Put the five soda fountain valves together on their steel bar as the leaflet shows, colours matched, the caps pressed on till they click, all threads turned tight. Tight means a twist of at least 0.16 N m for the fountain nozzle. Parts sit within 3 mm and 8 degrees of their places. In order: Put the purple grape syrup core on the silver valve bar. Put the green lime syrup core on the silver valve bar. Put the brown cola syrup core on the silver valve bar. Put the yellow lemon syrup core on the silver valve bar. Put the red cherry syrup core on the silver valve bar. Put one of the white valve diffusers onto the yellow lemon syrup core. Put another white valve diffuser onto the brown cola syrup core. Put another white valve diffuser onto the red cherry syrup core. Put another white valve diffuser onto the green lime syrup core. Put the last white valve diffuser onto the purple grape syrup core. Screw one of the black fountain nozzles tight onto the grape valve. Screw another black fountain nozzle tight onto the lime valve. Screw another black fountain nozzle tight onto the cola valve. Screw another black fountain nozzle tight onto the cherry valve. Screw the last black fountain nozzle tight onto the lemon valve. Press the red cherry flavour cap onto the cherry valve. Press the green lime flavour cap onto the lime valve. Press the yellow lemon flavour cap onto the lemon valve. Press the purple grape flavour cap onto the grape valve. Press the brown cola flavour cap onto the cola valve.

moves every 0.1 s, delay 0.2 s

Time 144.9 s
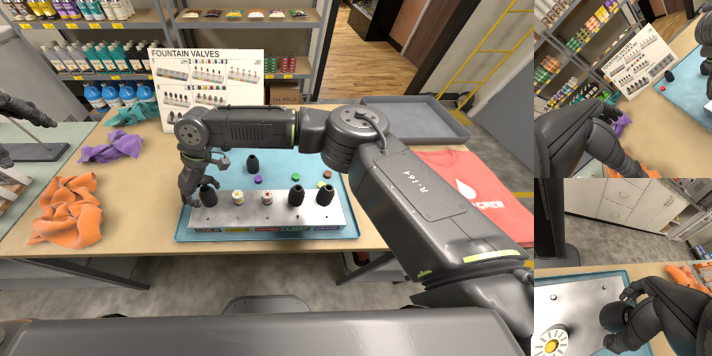C553 R460609319524595518425530441055t513506604i520573605m505573605r492534555l482532550e538555313 L399555312500600500502500400081t513510603i518411604m503411605r489410602l476412586e377526219 E499553

Rt500505500i500495500m500495500
Rt500504500i500499500m500496500
R501499500500504500500t500501500i500499500m500499500
R501500501500523500500t500509499i499494499m500496499r500500499l501501499e505492502
R501500501500545500500t501517497i499490498m500492497r500500497l501500498e513495503 Le500500501
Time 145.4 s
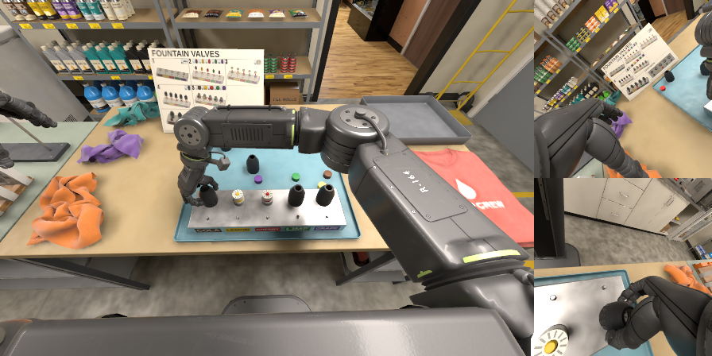C553 R460609319524595518425530441042t513511604i520566605m505566606r492534555l482532550e538555313 L399555312500600500502500400081t513510603i518411604m503411605r489410602l476412586e377526219 E499553

R501500502500561500500t502522496i499488498m500489497l501500498e515496503
R501499502500567501500r500500497l500500498
R502500502500569501500t503522495i498487498m500488497l500500498
R502500502501569500500r500500498l500500498
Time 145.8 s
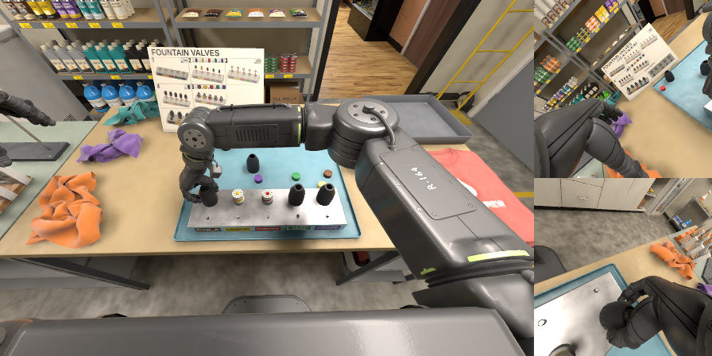C553 R460609320530595504405530488039t512514604i521565605m505566605r492534553l483533548e543552314 L399554313501600500502500400081t513510603i518411604m503411605r489410602l476412586e377526219 E499553

R503500501500569500500r500500498l501501498e494495500
R503500501500569500500
R504500500500568500500t502521495r500500498l500500498
R504500500500568499500e479491496
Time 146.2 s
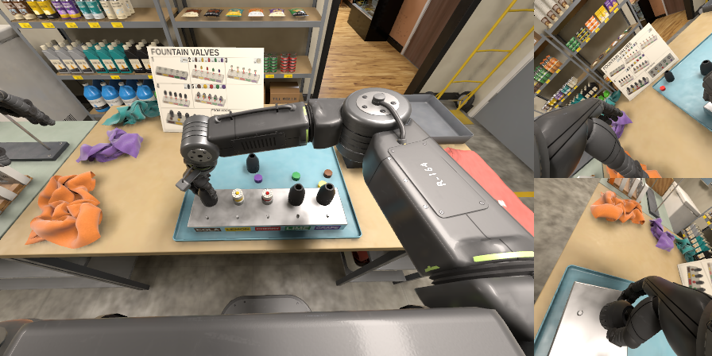C553 R460609320522595480428530563039t513514604i520565605m505566605r492534550l483533546e543549314 L399554312501600500502500400081t513510603i518411604m503411605r489410602l476412586e377525219 E499553

R504500499500568499500t502519496r500501498l500500498e471475493
R504500498500565499500e466462489
R503500498501546499500t501518496m500489498l500501499e474469490
Ri499487498r499501499
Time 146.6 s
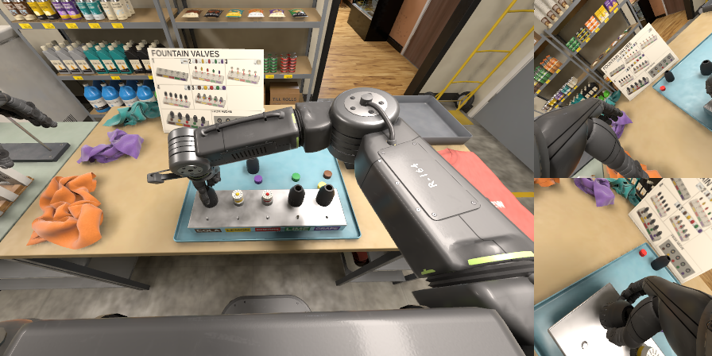C553 R460610320500595470498530595039t513514604i520565605m505566605r492534548l482533543e534543312 L399555312500600500502500400081t513510603i518411604m503411605r489410602l476412586e377525218 E499553

R502499498500507499500i499488498l500501500
Rt502517497r500501499l500501500
hold
Rt501513498i498491499m499492499r500501500
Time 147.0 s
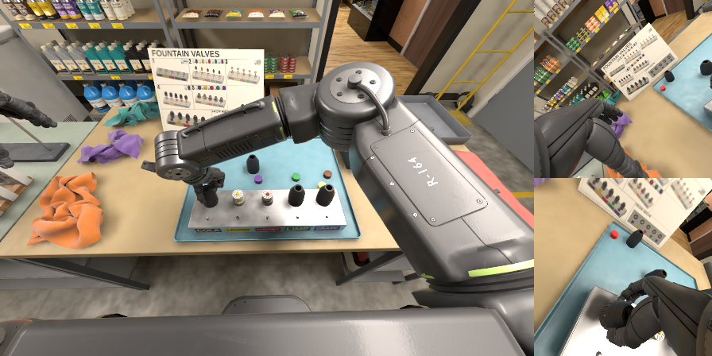C553 R460610320491596472527529592039t513514604i521565605m506566605r491535547l482534543e531539311 L399555312500600500502500400081t513510603i518411604m503411605r489410602l476412586e377525219 E499553

R501500498t500505500i499497500m500498500r499500500
Rt499500500i500501500m500501500
Rt500499500i500501500m500501500r500499500
R501500498499496500500t500499500i500502500m500502500
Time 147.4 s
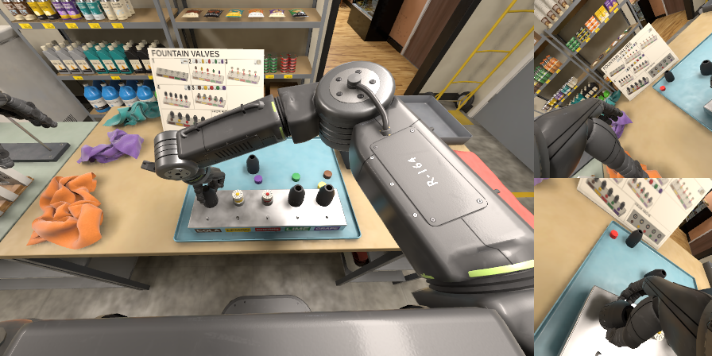C553 R460610320492596472527529592042t513512605i521566606m505567606r491535547l482535543e531539310 L399555312500600500502500400081t513510603i518411604m503411605r489410602l476412586e377525218 E499553

R500500499499477500500t500498500i500502500m500502500e509510504
R499499499499454500500t500494500i500505500m500505500r500500501l500499501e520521508
R498499499500439500500t500493500i499506500m500507500r500498502l500499503
R499499499500433501500t500495500i499504500m500504500r500499505e525529508
R499500498501432501500t500498500m500501500l501498503
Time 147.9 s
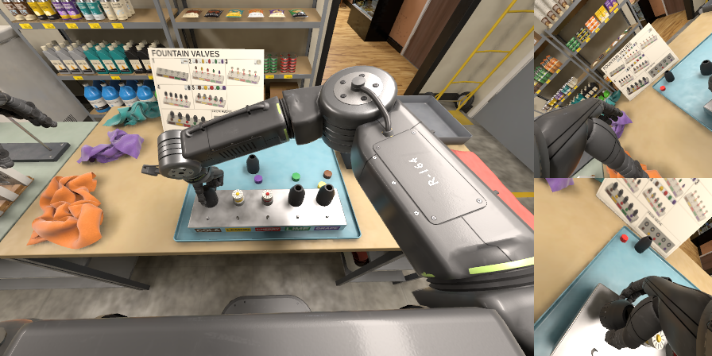C553 R460610320499595470504530595047t513510605i521569606m505570606r492535547l482535543e534542312 L399555313501600500502500400081t513510603i518411604m503411605r489410602l476412586e377525219 E499553

R499500498500432501500m500499500l501499504
R500500497500432501500r500500502
R500499497500431501500r500500502
R500499497500431501500l500500501
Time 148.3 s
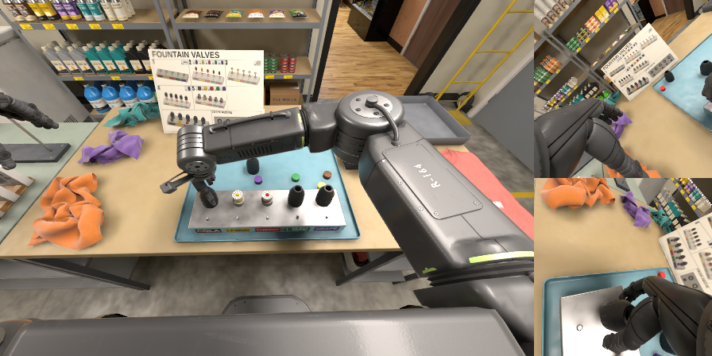C553 R460611320524595481426531560056t513505605i520573606m505574606r492534552l482533548e542551314 L399555312501600500502500400081t513510603i518411604m503411605r489410602l476412586e377525218 E499553

R501499498500432501500r500500502l500500501
R501499497500432501500e486507498
R501499497500435501500
R501499498500454501500
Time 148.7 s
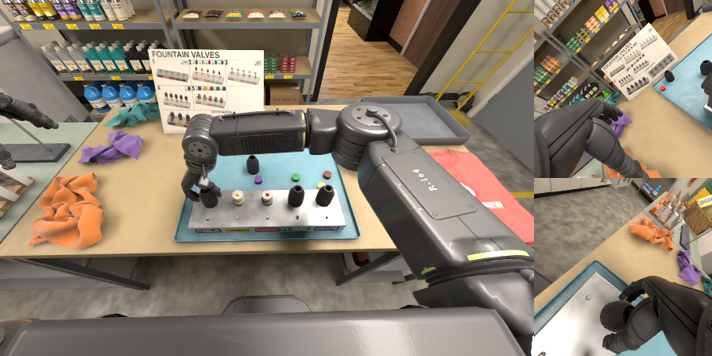C553 R460610320530595505406530485056t513505605i520573606m505574606r492534555l482533550e541556314 L399555312500600500502500400081t513510603i518411604m503411605r489410602l476412586e377526218 E499553

R501499498
hold
hold
hold
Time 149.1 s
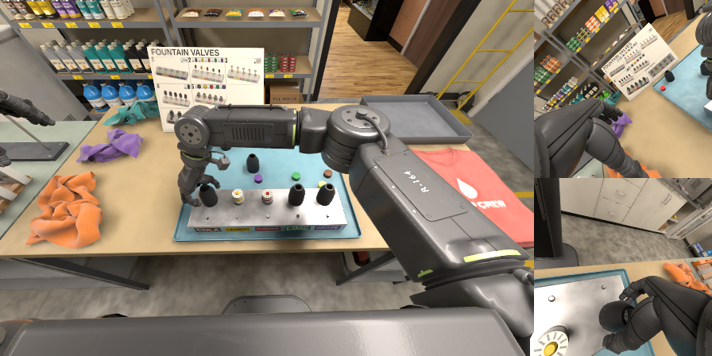C553 R460609319523596518425529441056t513505605i520573606m505574606r492534555l482533550e538555313 L399554312501600500502500400081t513510603i518411604m503411605r489410602l476412586e377525219 E499553

Rt500502500i500498500m500497500
Rt500508500i500493500m500491500
Rt500501500i500501500m500498500
Rt500507500i500497500m500497499r500500499l500500499
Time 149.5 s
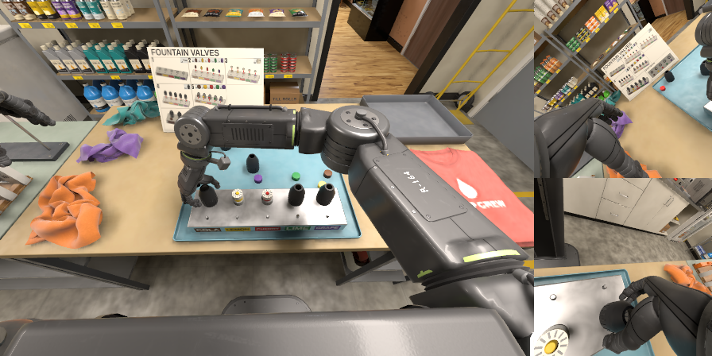C553 R460609319523596518425529441050t513508605i520571606m505570606r492534555l482533550e538555313 L399554312500600500502500400081t513510603i518411604m503411605r489410602l476412586e377525219 E499553

Rt501515498i499492499m500493498r500500498l500500498
R501499499500504500500t501524495i499487498m500489497r500500497l501500498
R501499500500523500500m500490498l501500498
R500499501500545500500t502522495i499489499m500488498r500500498l501501498
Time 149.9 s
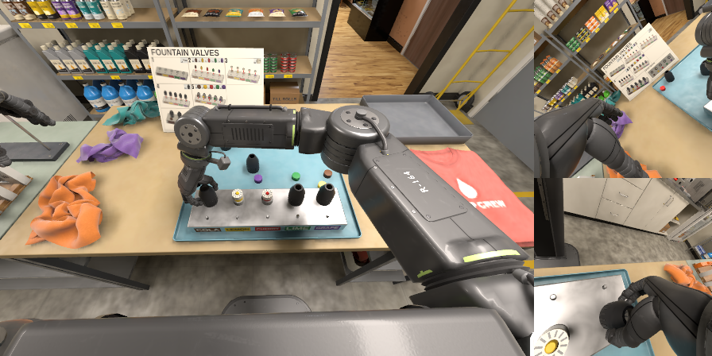C553 R460609319524596518424529442040t513514604i520566605m505566605r492534553l482533548e538555313 L399554312500600500502500400081t513510603i518411604m503411605r489410602l476412586e377525219 E499553

R500499501501561500500r500500498
R501500501500567500500m499487497r500500498l500500498
R501500502500568500500i499489498r500500498l500500498
R502500502500568500500
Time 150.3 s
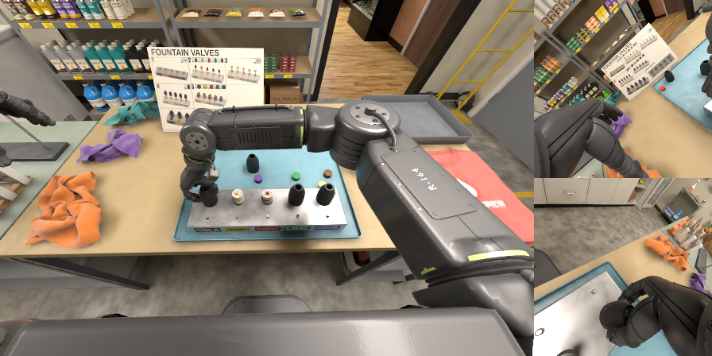C553 R460609320530595504405530489039t512515604i520566605m506566605r492534551l483534546e542554314 L399554312501600500502500400081t513510603i518411604m503411605r489410602l476412586e377525219 E499553

R502500501500568499500r500501498l500500498e493494500
R503500501500569499500
R503500500500569499500e483493497
R504500500500569499500e479490496
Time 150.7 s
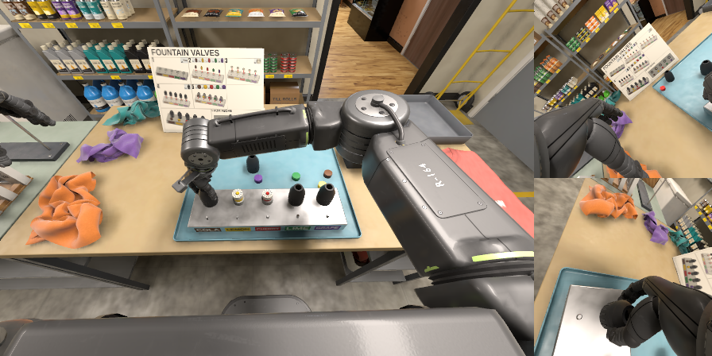C553 R460609320520595478435530570039t513514604i520566605m505566605r492534549l482534544e542550314 L399554312501600500502500400081t513510603i518411604m503411605r489410602l476412586e377525219 E499553

R504500499500569499500t502521495r500501499l500501499e473476493
R504500499500565499500e469468490
R503499498500545499500e476473491
R502499498500523499500
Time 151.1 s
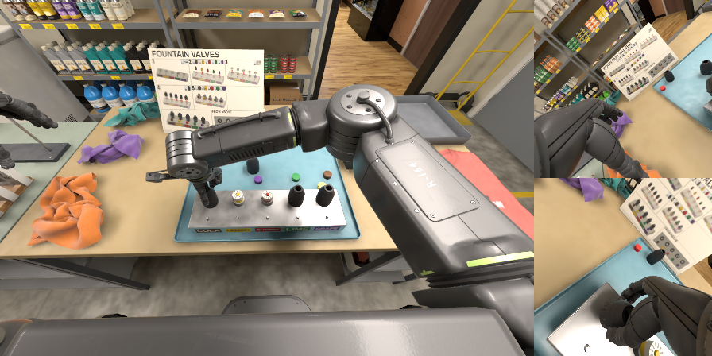C553 R460610320500595470498530595039t513514604i520566605m505566605r492535548l482534543e537547313 L399555312500600500502500400081t513510603i518411604m503411605r489410602l476412586e377525218 E499553

Rt501518496i499491499m500489498r499501499l500501500
Rt501516497i499492499m500490498
Rt501515497i499493499m500491498
Rt501511498i499494499m500493498
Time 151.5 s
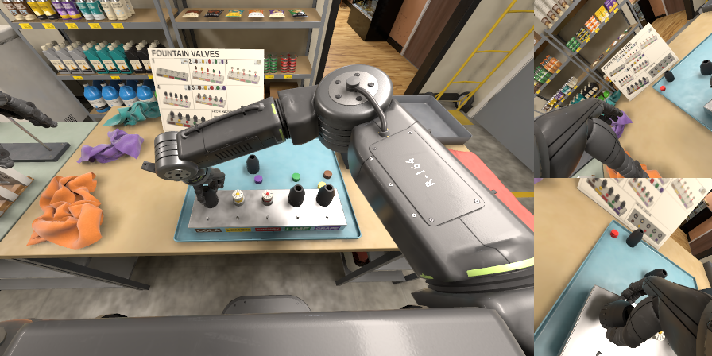C553 R460610320492596472527529592039t513514604i520566605m505566605r491536547l482535543e531540311 L399555312500600500502500400081t513510603i518411604m503411605r489410602l476412586e377525219 E499553

Rt500504500i500498500m500498500
Rt500499500i501500500m500501500
Rt500499500i500501500m500501500
R501500499500496501500t500498500i500502500m500502500
R500500499500477501500t500498500i499502500m500502500e510508504
R499500499500455500500t500494500i500505500m500505500r500500501l500499501e518518507
R499499499500439500500t500493500i500505500m500507500r501498503l500499503e523521508
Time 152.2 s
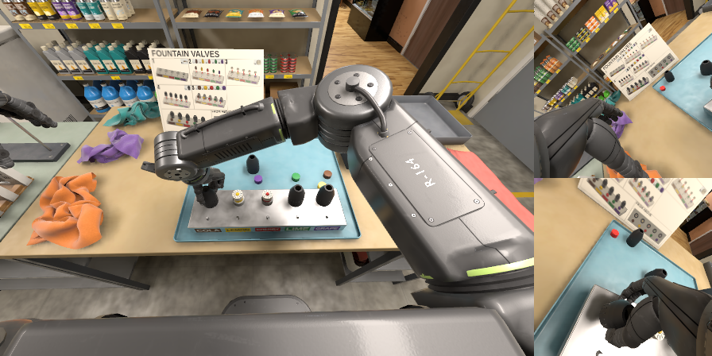C553 R460610320493596471524529593044t513512605i520569605m505569605r491536547l481535543e532541311 L399555312500600500502500400081t513510603i518411604m503411605r489410602l476412586e377525219 E499553

R499499499500433500500t499495500i500503500m500504500r501498505l501498505e525526507
R499499498500432501500m500501500r500499503l501499503
R499499498500432501500m500499500r500500502
R499499498500432501500r500500502l500500501
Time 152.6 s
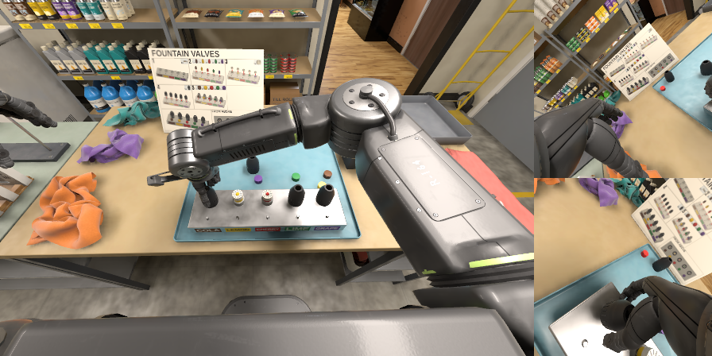C553 R460610319514595473457530585056t513506605i520574605m505575605r492534551l482533546e540548314 L399554313500600500502500400081t513510603i518411604m503411605r489410602l476412586e377526219 E499553

R500499498500431501500m500499500
R500499497500431501500r500500502l500500501
R501499497500432501500r500500502l500500501
R502499497500432501500l500500501e488509497
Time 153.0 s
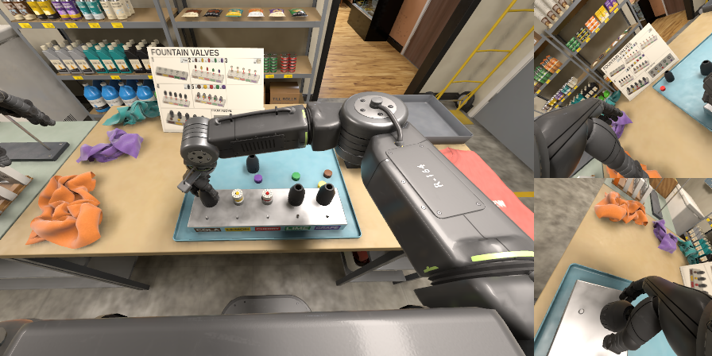C553 R460609319529595492408530524056t512505605i520574605m505574605r492534553l482533548e543553314 L399554312501600500502500400081t513510603i518411604m503411605r489410602l476412586e377525219 E499553

R502499497500435500500r500500502l500500501 Le500497500
R501499497500454501500l500500501e486501497
Rl501499501
hold
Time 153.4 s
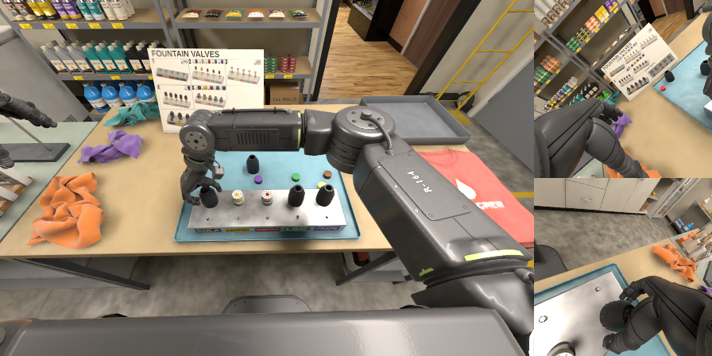C553 R460611319527595513415530458056t512505605i520574605m505573605r492534555l482533549e540557313 L399555312500600500502500400081t513510603i518411604m503411605r489410602l476412586e377525218 E499553

hold
hold
hold
hold
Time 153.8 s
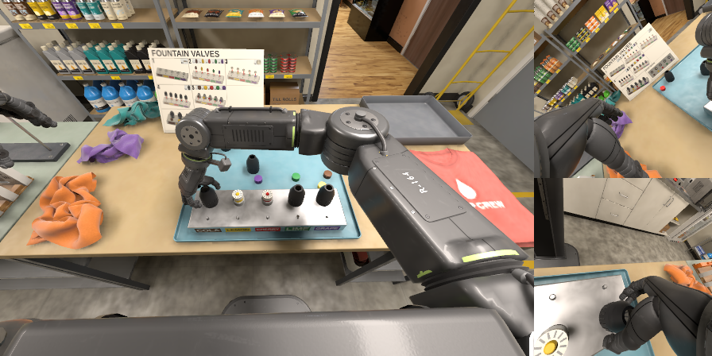C553 R460610319523596518425529441056t512505605i520574605m505573605r492534556l482532550e538556313 L399555312500600500502500400081t513510603i518411604m503411605r489410602l476412586e377525219 E499553

Rt500505500i500494500m500494500
R501500499500499500500t500511500i500489500m500490500
Rt500505500i500497500m500498500r500500499
R501499499500500500500t500500499i500499500m500499500
Rt500504499i500497499m500497499
R501499499501504500500t501514498i499492499m500492498r500500498l500501499
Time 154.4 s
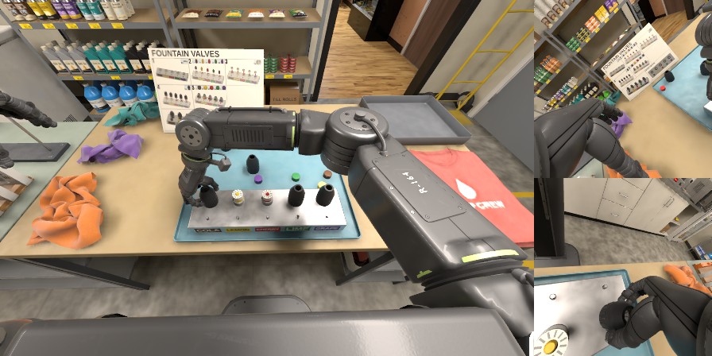C553 R460610319523596518425529441043t513512605i520567605m505567605r492534556l482532550e538556313 L399555312500600500502500400081t513510603i518411604m503411605r489410602l476412586e377525219 E499553

R501500500501522500500t502522496i499488498m500489497r500500497l500500498
R501500501500543500500t502521496m499489498
R501499501500557500500t502522495i499488498m499488497r500500498l501500498
R501500501500563500500r500500498l501500498
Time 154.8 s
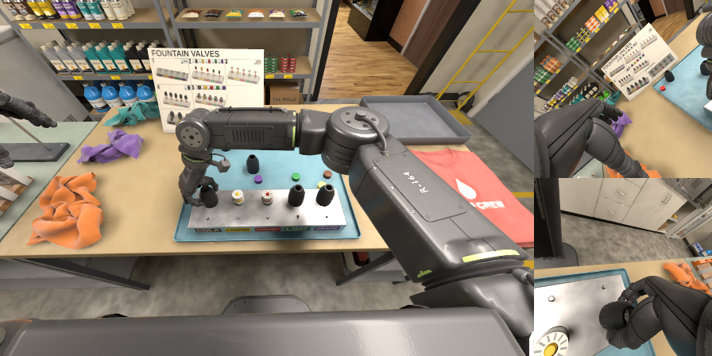C553 R460610319525595517420530447039t512513604i520565605m506565605r492534553l482533549e539556313 L399555312501600500502500400081t513510603i518411604m503411605r489410602l476412586e377525218 E499553

R501500502500564500500r500500498
R502500502500565500500t503521495r500500498l500500498
R502500501500564500500e496493501
R503500501500564500500r500500498l500500498
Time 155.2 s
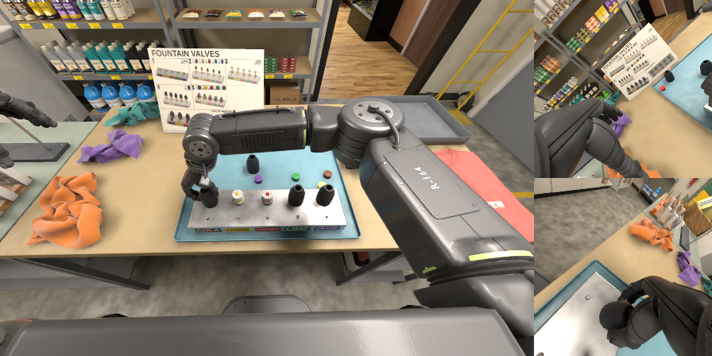C553 R460610320529595496405530513039t511514604i520565605m505565605r492534551l483533546e543552314 L399555312501600500502500400081t513510603i518411604m503411605r489410602l476412586e377525219 E499553

R503500500500564500500
R503500500500562499500e483495497
R503500500500550499500t505520496m500488497r499501499l500501499
R503499500500535499500
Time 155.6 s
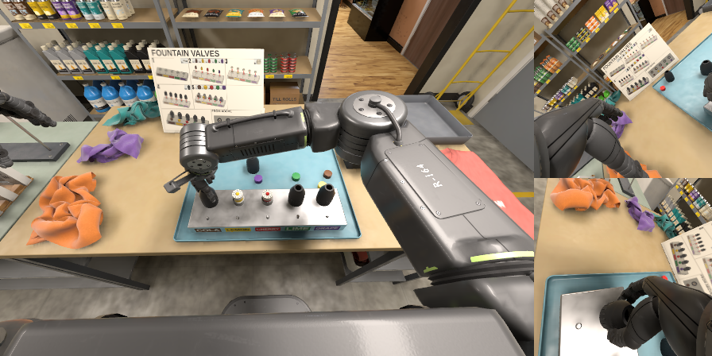C553 R460610320517596476442529576039t511514604i520565605m505566605r492534549l483533544e542550314 L399554312501600500502500400081t513510603i518411604m503411605r489410602l476412586e377525219 E499553

R503499499500519499500t510519496i497489498
Rt510518497i497490499m499489498r500501499l500501500
Rt511517497i497491499m499490498
Rt512516498r500501499
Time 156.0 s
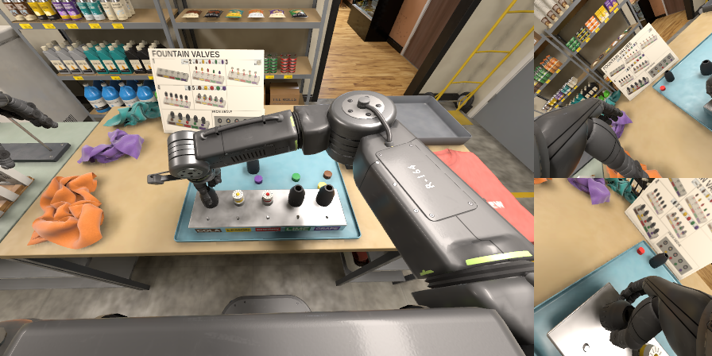C553 R460611320504596471485529595038t507514604i521564605m506566605r491535548l482534543e538550313 L399555312500600500502500400081t513510603i518411604m503411605r489410602l476412586e378525219 E499553

Rt512515498i497492499r500501499l500501499
R502500499499503499500t507514497m499491498e497497499
R502500499499510500500t505514497e492490498
R503500499499517500500t504515497m499490498e489485497
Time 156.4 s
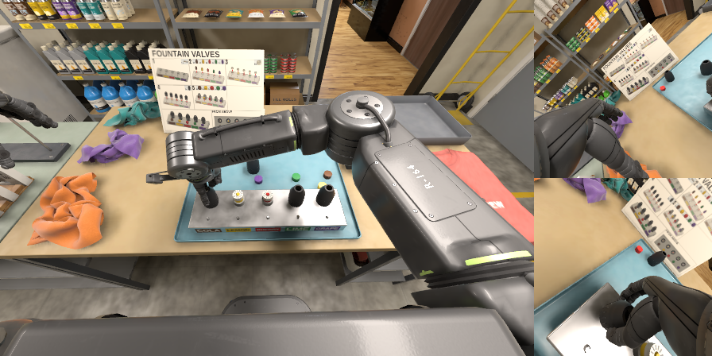C553 R460611320504596471486529595039t514514604i521564605m506566605r492536547l482535543e538549313 L399555312501600500502500400081t513510603i518411604m503411605r489410602l476412586e378525218 E499553

R503499498500518499500t504518497i498490499m499489498
R503500498500514499500t505519496i498490498e490491497
Rt507519496m498488497
R504500499t509518497i497491498m498489498
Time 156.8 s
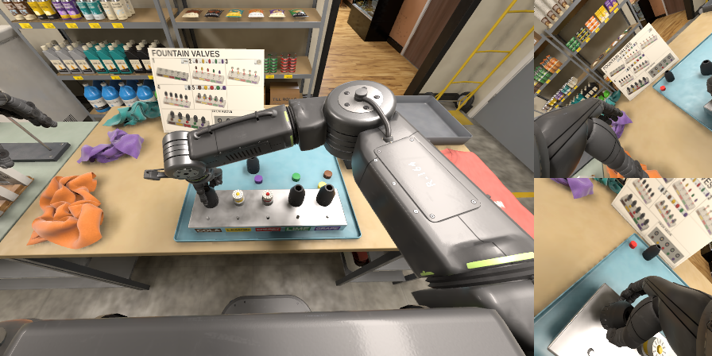C553 R460610320499596471500529596039t512514604i521564605m506566605r492536547l482535542e536545312 L399555312501600500502500400081t513510603i518411604m503411605r489410602l476412586e378525219 E499553

Rt510517497i497492499
Rt510516497
Rt509516497
Rt507512499i498494499m500493499
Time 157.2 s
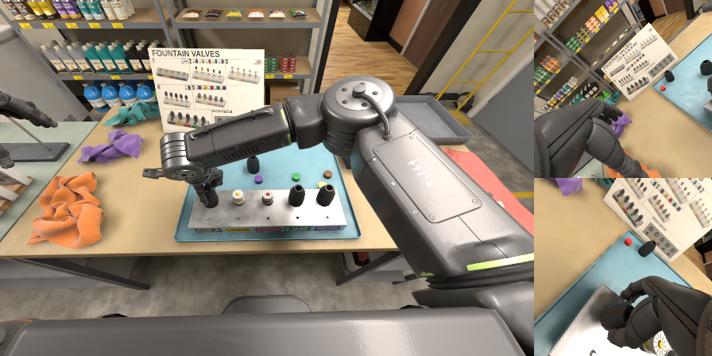C553 R460610320498596471506529596039t511514604i521564605m505566605r492536547l482535542e535544312 L399555312500600500502500400081t513510603i518411604m503411605r489410602l476412586e378525219 E499553

Rt502504500i499498500m500498500
R502500498t499500500i500501500m500501500
Rt500499500m500502500
R500499498499501500500t500499500i500501500m500503500
R501495499t500498500i500501500m500503500
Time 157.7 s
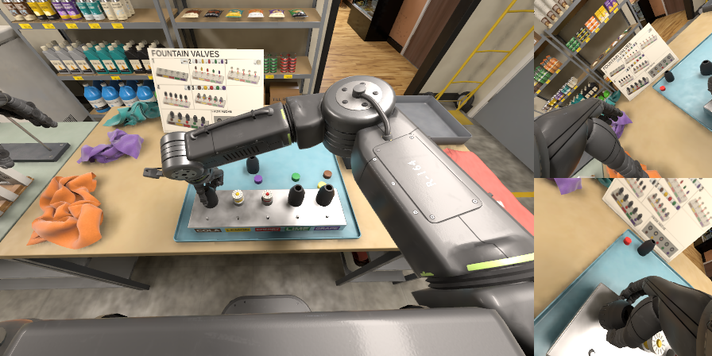C553 R460610320498596471506529595042t512512605i521566606m505567605r492536547l482535542e534544312 L399555312500600500502500400081t513510603i518411604m503411605r489410602l476412586e377525219 E499553

R502489500500499500500t500495500i500505500m500505500r500499501l500499501
R506480506501495500500t500490500i499512500m500510500l501498502e507485500
R511473513501490500500t501490500r500500504l500499503e515481501
R521474526502480500500i499505500m500505500r500499504l500499503e528482503
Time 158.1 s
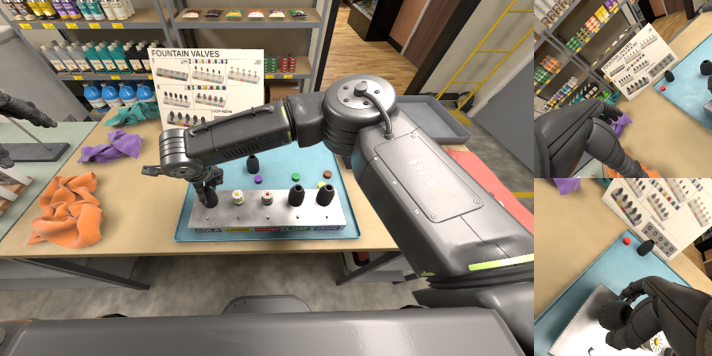C553 R461607320499596471505529595054t511507605i521573606m505573606r492535547l482534543e535542312 L399555312501600500502500400081t513510603i518411604m503411605r489410602l476412586e377525219 E499553

R530479538503471500500r500499506l500499505e538481503
R536488547504465501500e545488503
R538494550505463502500r500500503l501500503e547501503
R539498551505462503500r500500502e548516503
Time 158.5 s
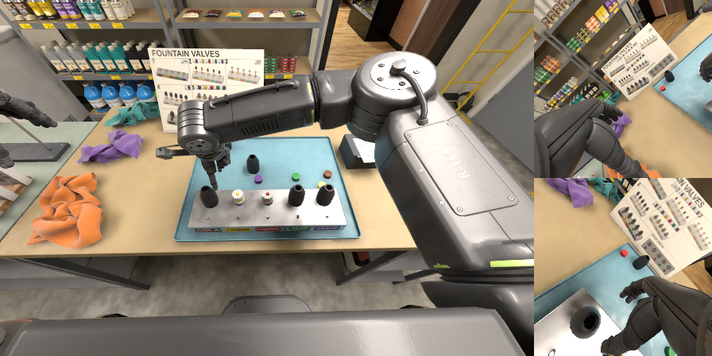C553 R470600333507596474476527593066t512500605i520578606m505578606r492534554l482533548e547535313 L399555313501600500502500400081t513510603i518411604m503411605r489410602l476412586e377525219 E499553

R539501549505462503500
R537506545504465503500
R532512539503470502500
R522516527503479502500
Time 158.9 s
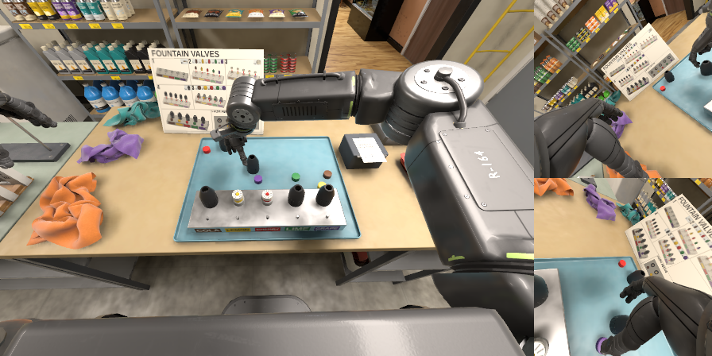C553 R481600348513598483440521577066t512500605i520578606m505578606r492534555l482533550e559539314 L399555312501600500502500400081t513510603i518411604m503411605r489410602l476412586e377525218 E499553

R513518516502487501500
R506514506
R503508501
hold
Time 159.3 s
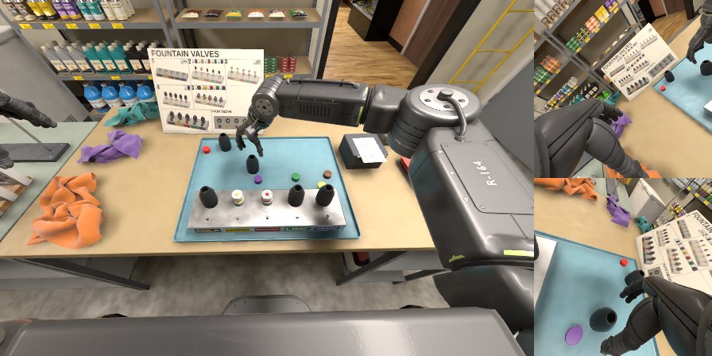C553 R489606358514598488423519560066t512500605i520578606m505578606r492534556l482533550e566547313 L398555312501600500502500400081t513510603i518411604m503411605r489410602l476412586e377525218 E499553

hold
R501500499
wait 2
R500511499t500504500i499497500m500495500
R500522499
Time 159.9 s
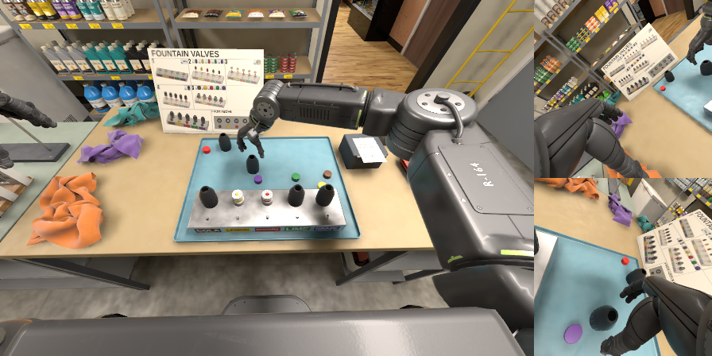C553 R489607358515598489422518560066t512500605i520578606m505578606r492534556l482533550e566549314 L398555312500600500502500400081t513510603i518411604m503411605r489410602l476412586e377525218 E499553

R500531499t500504500m500495500
R500532500t500504500i500498500e495516500
R500526499e495512500
R501517499i500498500e496506500
